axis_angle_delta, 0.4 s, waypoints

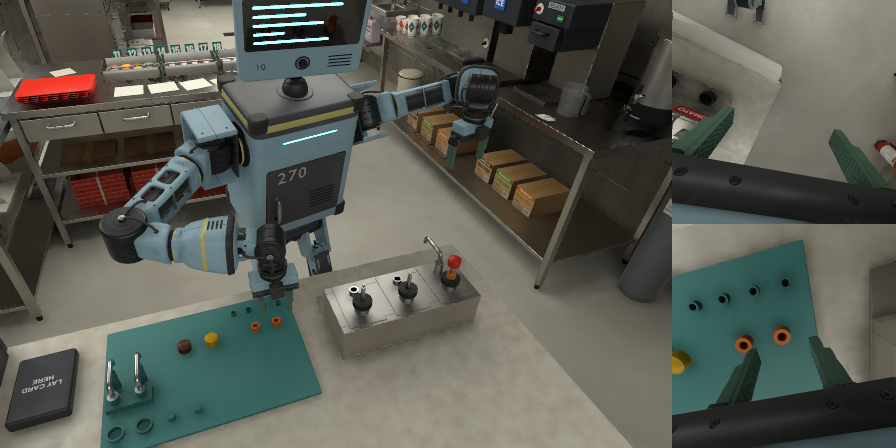R 376 -255 68, 0 0 -100, 23 97 0, 57. L 341 383 297, 0 0 -100, 0 100 0, 110. Base. Camera 1089 -547 906, -67 44 -60, 54 84 2

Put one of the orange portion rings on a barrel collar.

right position: -0.1 -0.1 -0.7; rotation: 0.00 0.00 1.00 0.5
left position: 0.0 0.0 0.0
base: 0.0 0.0 0.0
